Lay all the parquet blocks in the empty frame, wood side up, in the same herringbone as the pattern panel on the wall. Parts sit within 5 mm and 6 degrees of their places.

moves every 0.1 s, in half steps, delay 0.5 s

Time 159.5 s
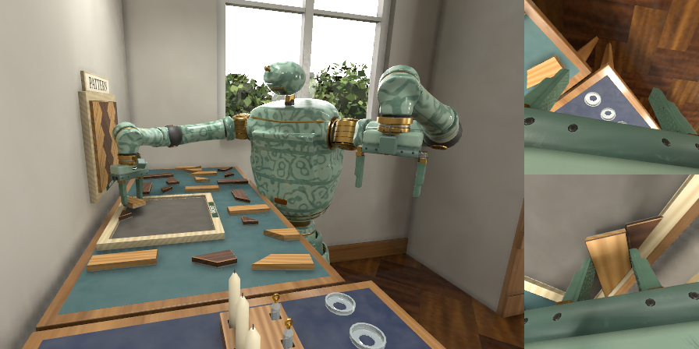C513 R393583484499600500450500414048e407534555 L570544404500600500583500444110e623514447

R497500500
R497500500
hold
hold
R500498500
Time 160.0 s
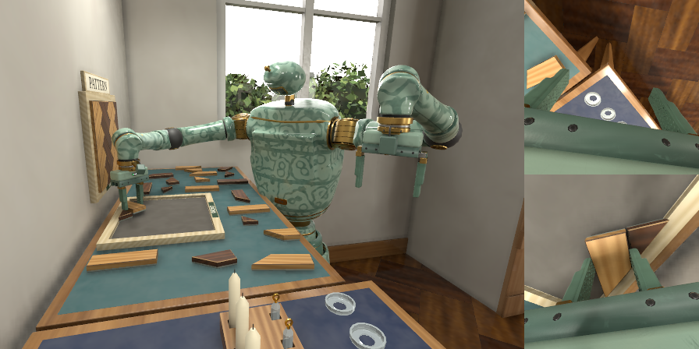C513 R393588484501600500449500414048e407536555 L570544404500600500583500444110e623514447

hold
R500498500500500500515
hold
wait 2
R502496501
R502478501
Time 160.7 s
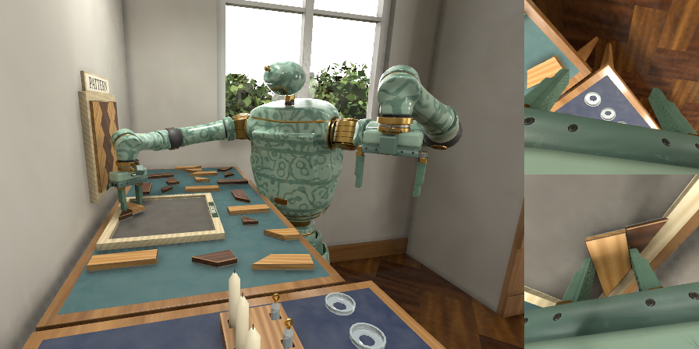C513 R392588483500600501449501414048e407536554 L570544404500600500583500444110e623514447

R501458506500502500500
R495452526500512500500
R490460553500522500500
R485478582500536500500
R483492605500546500500e481510604
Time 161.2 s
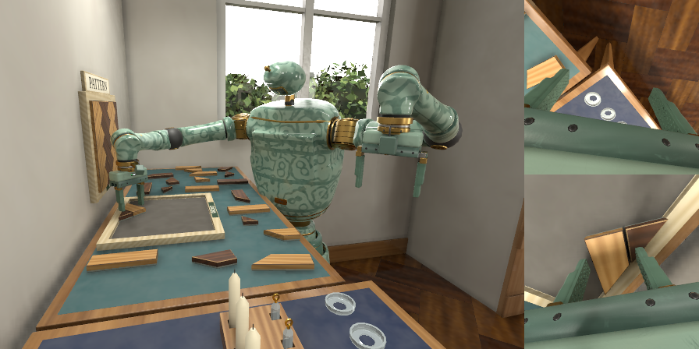C513 R392588483500600501449501414063e407536554 L570544404500600500583500444110e623514447

R482498622500554500500e487512619
R481500631501558498500e497506623
R478500634501560498500
R478500634501560498500
R478500634501560498500
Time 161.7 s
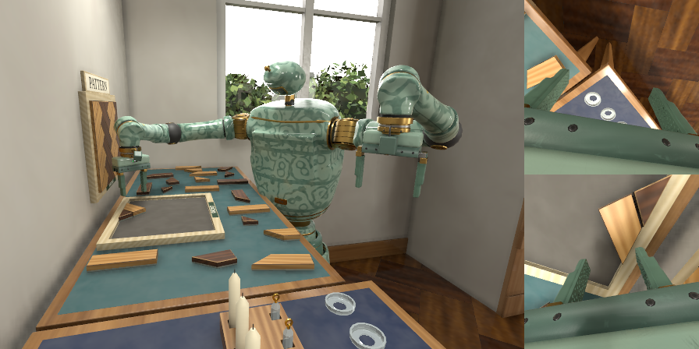C513 R390579496500600500433500426063e404532564 L570544404500600500583500444110e623514447

R480498635503562500500
R479498633503560500500
R479498633500558500500
R479500633500558500500
R479500633501560498500
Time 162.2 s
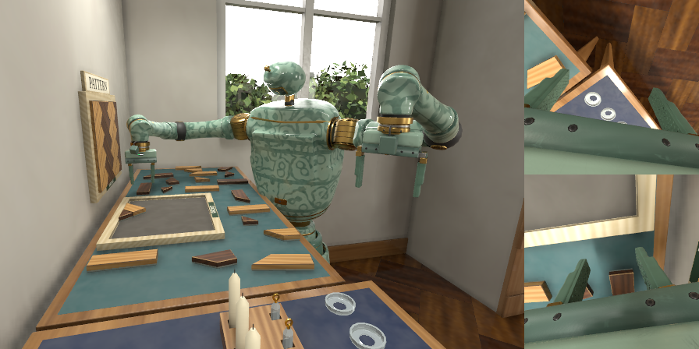C513 R384579531500600499404500471063e404532597 L570544404500600500583500444110e623514447

R479498630501560498500
R478498631500560500500e558468556
R478498631500560500500e555474547
R478500631500558500500e548478536
R478504624503556500500e537490528
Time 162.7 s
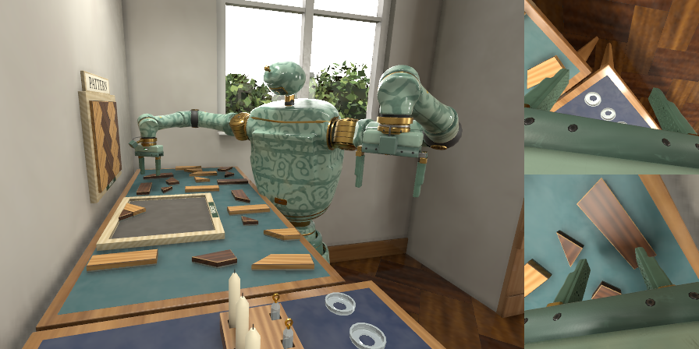C513 R378579567500600499404500527063e416518626 L570544404500600500583500444110e623514447

R481510611500550500500e529496522
R485520592500540500500e517500513
R490526566502530501500e510504507
R495518534503516500500e503506502
R499506512
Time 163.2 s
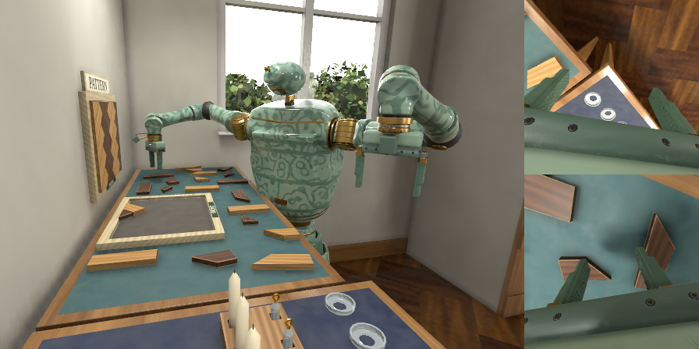C513 R373579602500600499433501574063e431508640 L570544404500600500583500444110e623514447

hold
R500498500
hold
hold
hold
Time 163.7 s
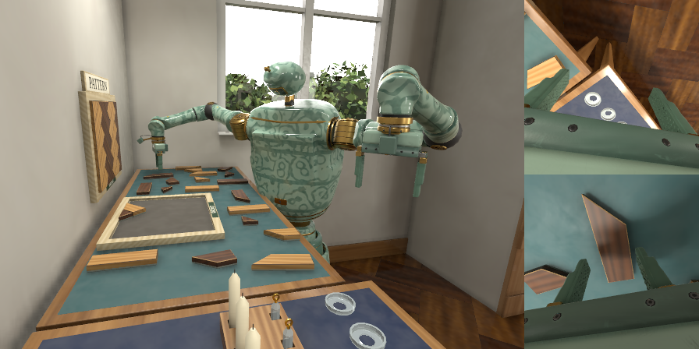C513 R370584620500600500456500590063e436508643 L570544404500600500583500444110e623514447

R501500498
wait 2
R500498500
hold
R500512503
R501534508500502500500
R501544508500504500500
R502540504
R502526501
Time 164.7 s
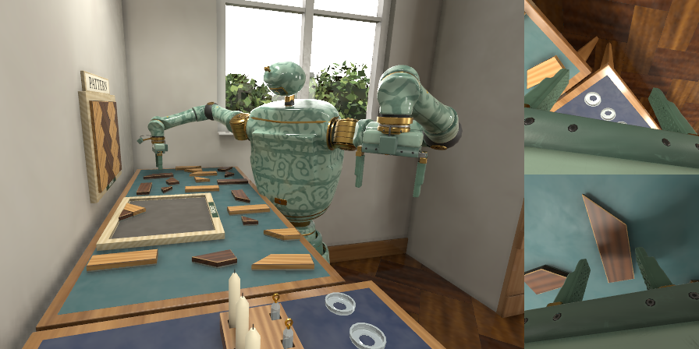C513 R370584620500600500456500590063e435509643 L570544404500600500583500444110e623514447

R500510500
R500502500
hold
hold
R502498501500500500460
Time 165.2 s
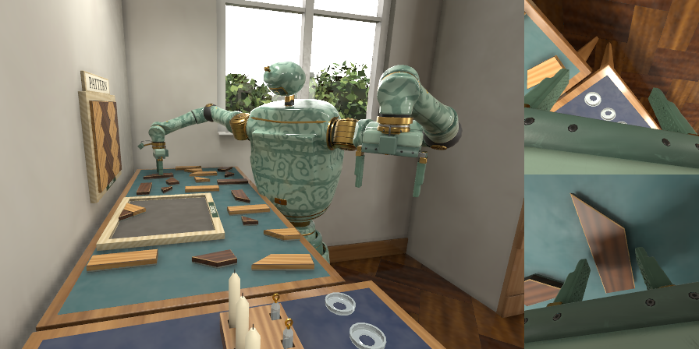C513 R370591621500600500457500590063e434511643 L570544404500600500583500444110e623514447

R502498501500500500460
R500498500500500500460
R500500500500500500490
R500482500502500501490
R502452501502500501490
R506434489500498500500e515480507
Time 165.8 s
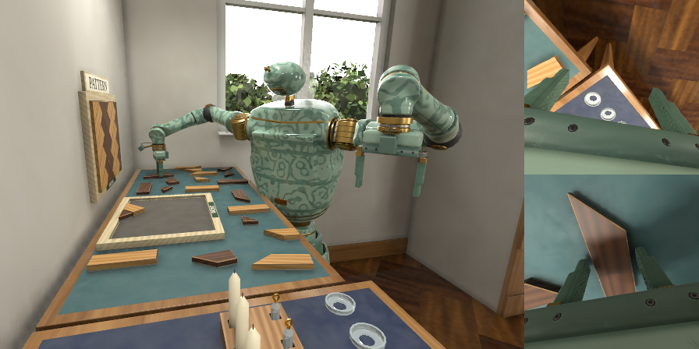C513 R370593621500600500457500590056e434511643 L570544404500600500583500444110e623514447

R508434466498496499500e508486503
R512454438500494500500
R518480413500490500500
R523496397500488500500
R525498385498488499500
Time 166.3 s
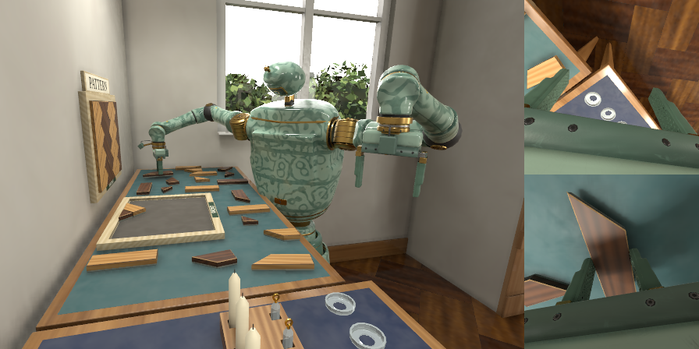C513 R370590621500600501457499590049e435509643 L570544404500600500583500444110e623514447

R527500379498486499500
R526500377500486500500e451532462
R525500378500486500500
R525498378498486499500
R527498379498486499500
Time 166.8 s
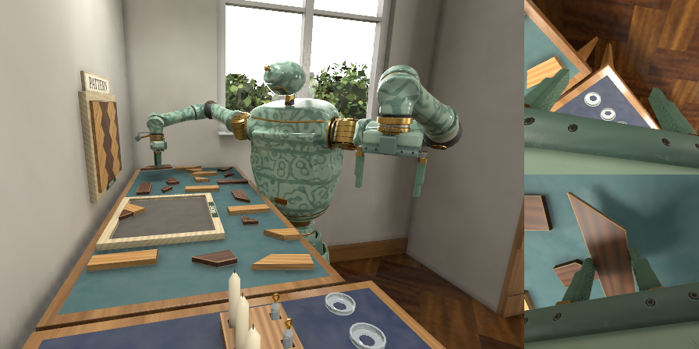C513 R374579603499600501451499587049e433507641 L570544404500600500583500444110e623514447

R527500379500486500500
R525500378500486500500
R525498378498488499500
R525498378498488499500
R525498378499486502500
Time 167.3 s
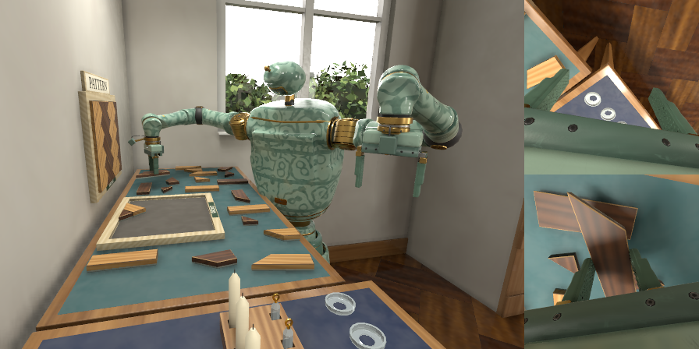C513 R380579570500600501440499580049e420515630 L570544404500600500583500444110e623514447

R525500378499486502500
R525500378500486500500
R527498379500486500500
R528498378497486500500
R529500379497486500500
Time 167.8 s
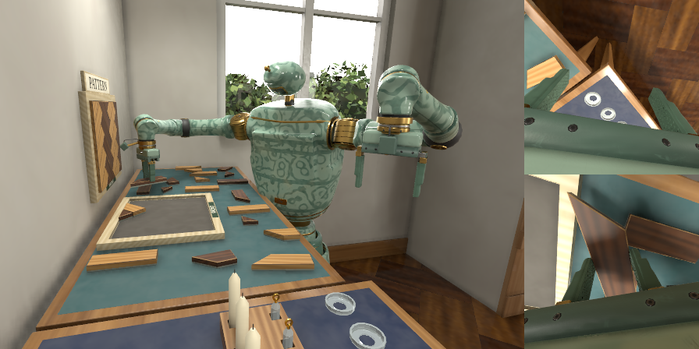C513 R386579540500600501432500573049e406530606 L570544404500600500583500444110e623514447

R529500379498486499500e517482385
R527500382500486500500e526476387
R519500389499488502500
R514510405497490500500
R513522427497492500500
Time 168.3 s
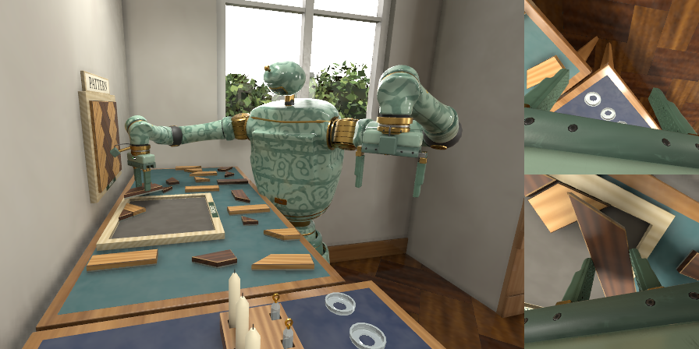C513 R393579507500600502423499563049e403536574 L570544404500600500583500444110e623514447

R508522453497494500500
R502512481
hold
hold
hold
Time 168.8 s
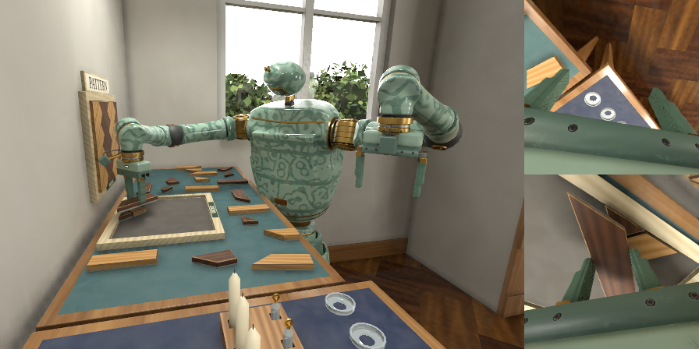C513 R400579473500600502415499553049e411532544 L570544404500600500583500444110e623514447

hold
hold
hold
hold
R499506504
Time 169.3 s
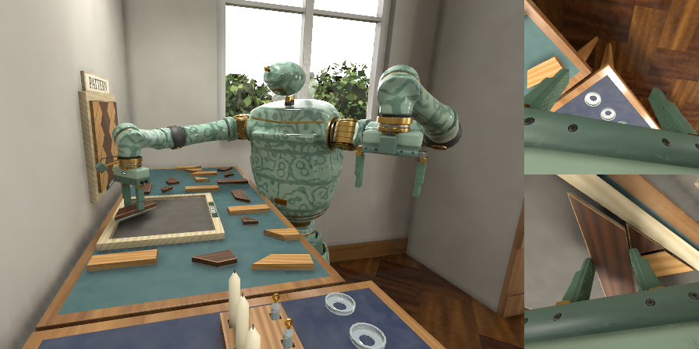C513 R401582467499600501414499550049e415533538 L570544404500600500583500444110e623514447

R498514503500500503500
R499522502
R500526500
R499518502
R498506503
R496500502
R496500502
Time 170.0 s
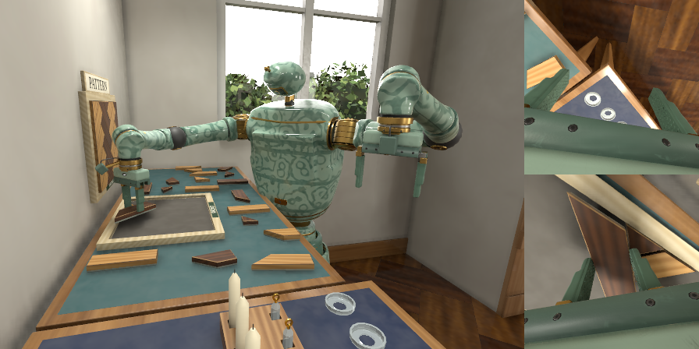C513 R401583468499600501414499550049e415534538 L570544404500600500583500444110e623514447

hold
hold
R499500502500500500515
hold
hold
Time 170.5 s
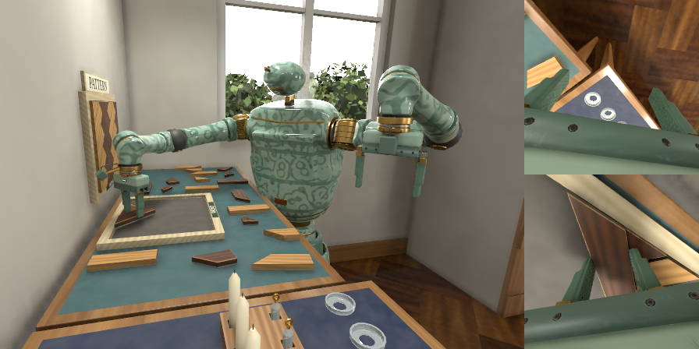C513 R400588468498600501414498550049e415536538 L570544404500600500583500444110e623514447

hold
R500486500
R500466500
R502454514500498500500
R504456538500492500500
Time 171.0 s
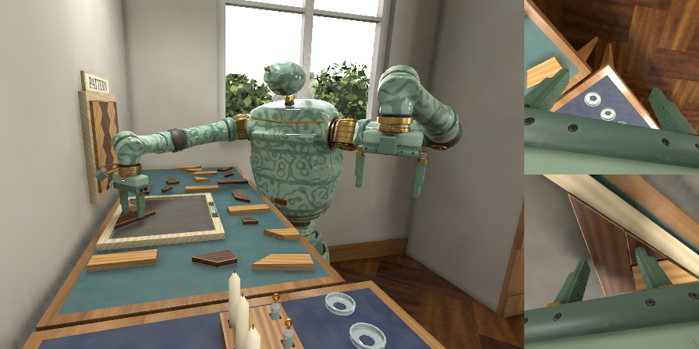C513 R400588468499600501414499551064e415536538 L570544404500600500583500444110e623514447

R503468565500486500500
R504484591500480500500
R506496610500476500500
R508500622500474500500
R509500627501474498500
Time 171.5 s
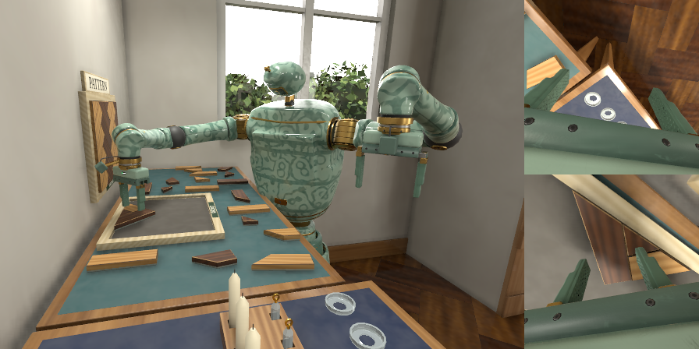C513 R400583469499600501413498550064e414533539 L570544404500600500583500444110e623514447

R509500630501472498500
R509498630501472498500
R509500630503472500500
R507500629503472500500
R507500629501472498500
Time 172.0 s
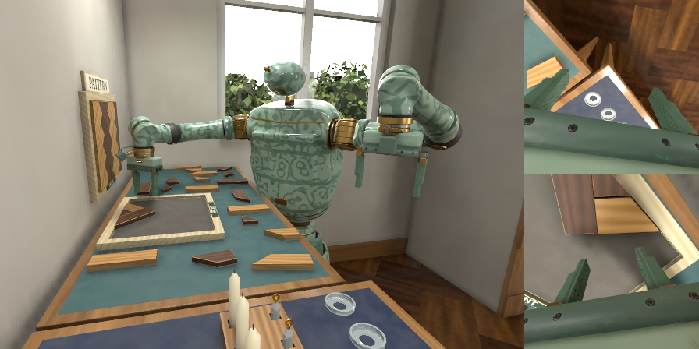C513 R401579496498600500405498531064e404532565 L570544404500600500583500444110e623514447

R507500629501472498500
R509500630501472498500
R510500628501472498500
R509498627503472500500
R509498627503472500500
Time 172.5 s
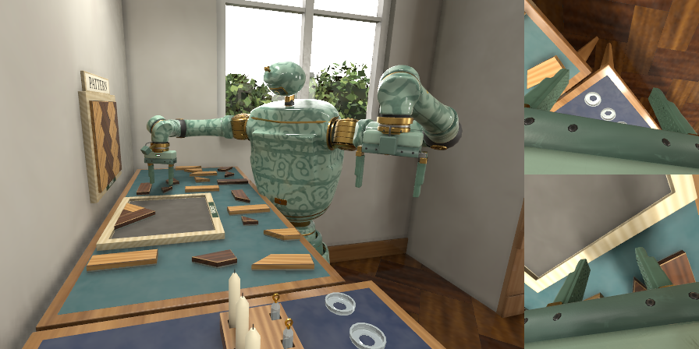C513 R403579527498600500400498508064e404529599 L570544404500600500583500444110e623514447

R507498626501472498500e604460592
R509500627501472498500e611464579
R507500626500472500500e613464563
R507498623502474501500e608466547
R505498615503476500500e596470533
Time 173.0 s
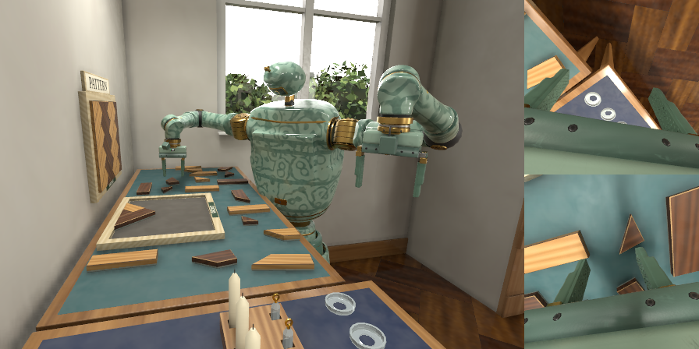C513 R406579564499600500402499480064e421518632 L570544404500600500583500444110e623514447

R506502598503478500500e575478520
R503508575501482498500
R502508547500490500500
R501504521
hold
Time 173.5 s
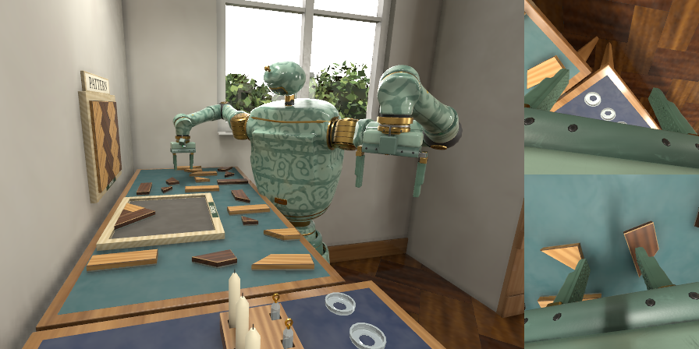C513 R408579598499600499410499456064e451508651 L570544404500600500583500444110e623514447

R500500500
hold
hold
hold
hold
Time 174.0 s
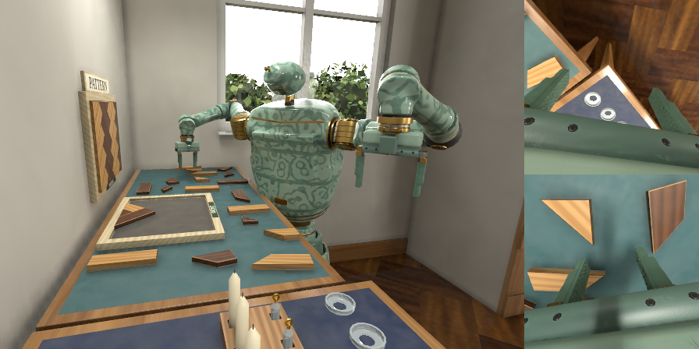C513 R409580612500600499415499447064e464504655 L570544404500600500583500444110e623514447

R501500498500498500500
hold
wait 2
B501502497
B503506487
B506512472
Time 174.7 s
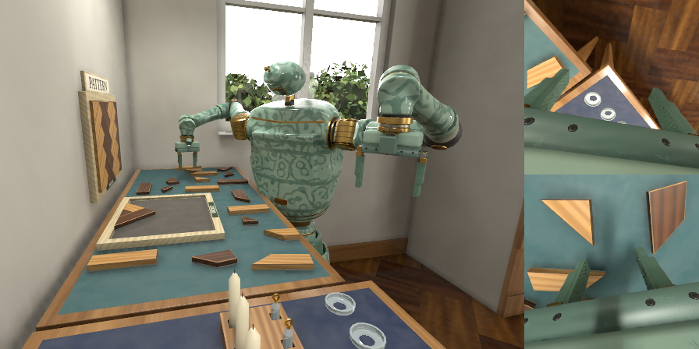C513 R409580612500600500416500446064e463504655 L570544404500600500583500444110e623514447

B509518457
B512524446
B514528437
B516530430
B517531427
R499500502 B517531426
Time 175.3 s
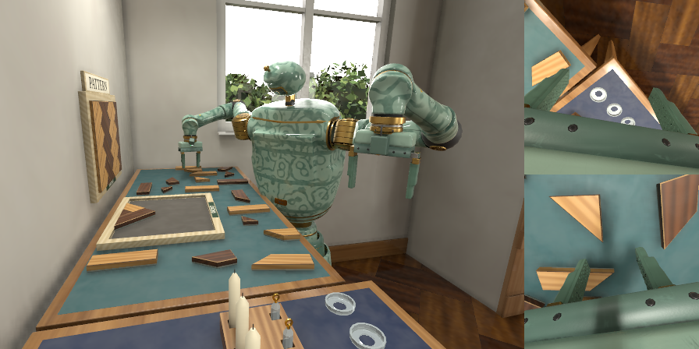C513 R412580615500600500414500449064e468504655 L565544401500600500581500441110e619514442

B517530430
B515528436
B512524445
B509518457
B507512471
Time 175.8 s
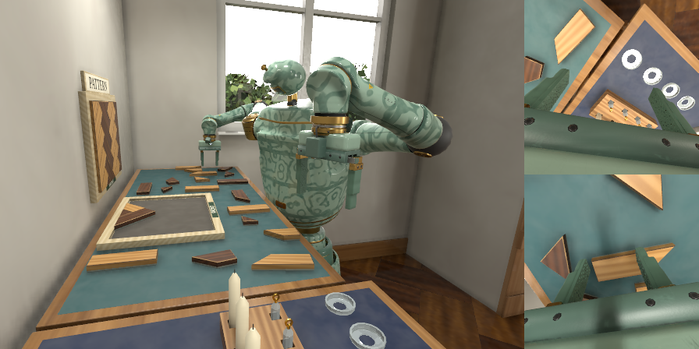C513 R436580631500600500403500474064e498504656 L528544385500600500562500422110e594514413

B503506486
hold
hold
hold
hold
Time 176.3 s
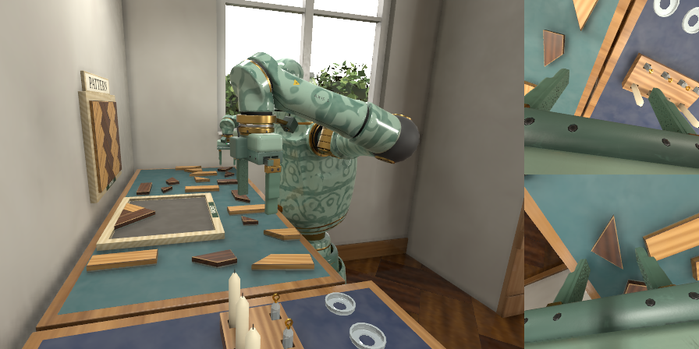C513 R457580639499600500400499494064e525504650 L497544379500600500545500411110e565514391

hold
hold
R503536500500502500500
R504568498501504498500
R503564500
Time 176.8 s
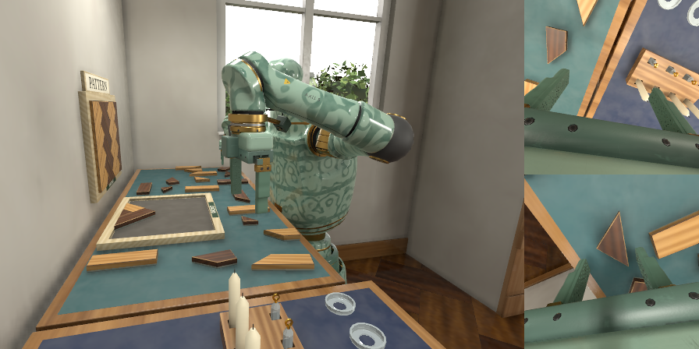C513 R459580639500600500400500496064e528504649 L494544379500600500543500410110e561514390

R502540501e492520507
R502518501
hold
hold
hold
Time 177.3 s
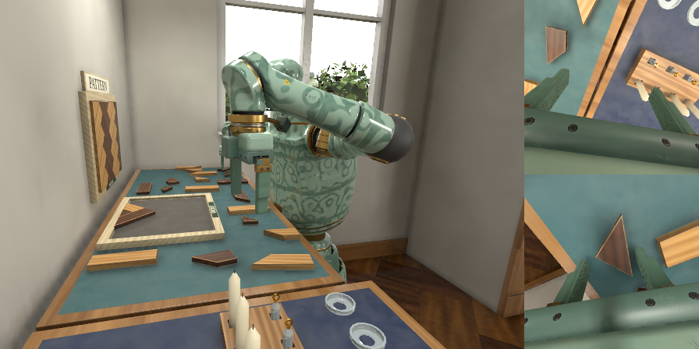C513 R459589639501600500400501497064e526506650 L494544379500600500543500410110e561514390

R500500500500500500460
R500500500500500500460
R500500500500500500460
R500500500500500500490
R500482500500500500490
R501452498500500500490
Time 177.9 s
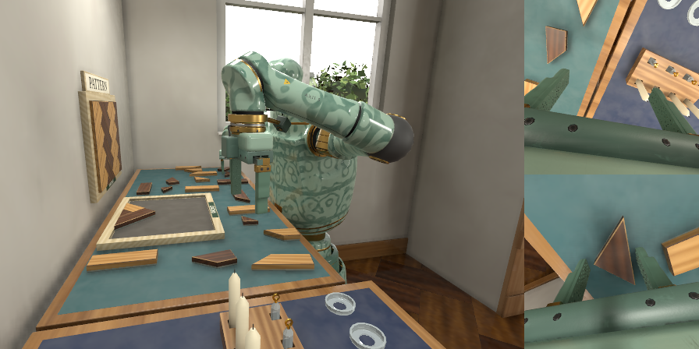C513 R459593639500600500400500497063e525509651 L494544379500600500543500410110e561514390

R496436489500508500500
R483436472500526500500e496492499
R466454449500546500500
R450478427497566500500
R439494408497580500500e405540523
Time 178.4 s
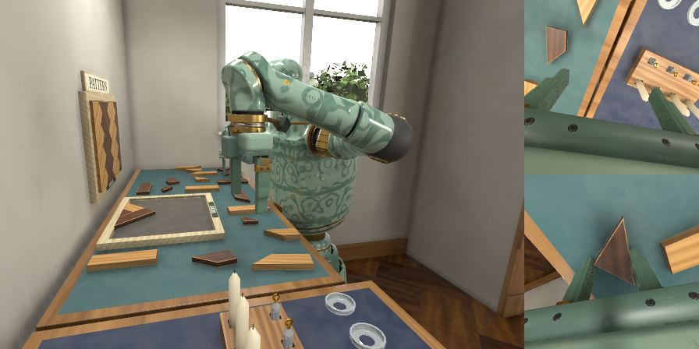C513 R459590639500600500400500497048e525508651 L494544379500600500543500410110e561514390

R432500401500588500500e384546520
R432500395500592500500e373546509
R431500392499594502500e365546492
R430498391499594502500
R431498389497594500500
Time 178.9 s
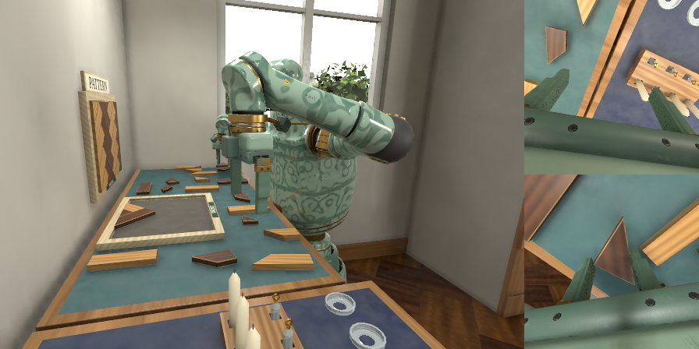C513 R452579629500600500404500529048e519507652 L494544379500600500543500410110e561514390

R432500388497594500500
R432500388499594502500
R434500389499594502500
R433498386497594500500
R433498386497594500500
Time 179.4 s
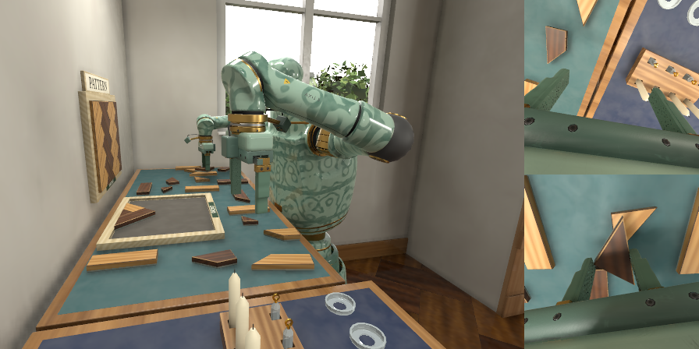C513 R432579598501600500466500594048e484519652 L494544379500600500544500410110e561514390

R433500386500594500500
R435500385500594500500
R436500383499596502500
R437500384499594502500
R440500384499594502500
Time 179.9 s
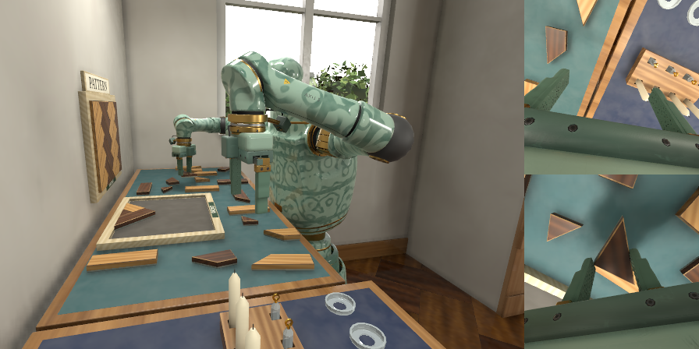C513 R413579567500600499550501587048e451526634 L494544379500600500543500410110e561514390

R441502387500592500500
R444504395500586500500
R455510410499574502500e490494392
R465522431499556502500e499496416
R477522457499536502500
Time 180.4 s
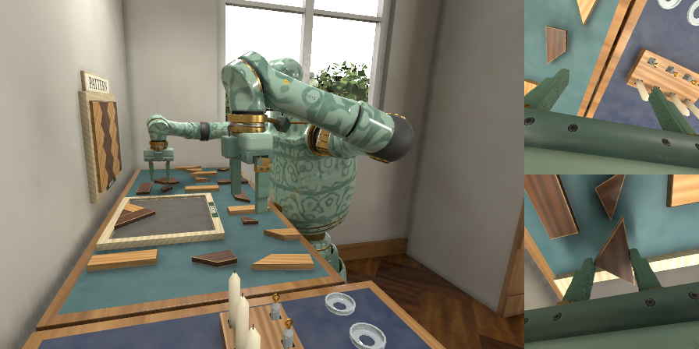C513 R398579539499600500597501526048e432532603 L494544379500600500543500410110e561514390

R489514484499516502500
hold
hold
hold
hold
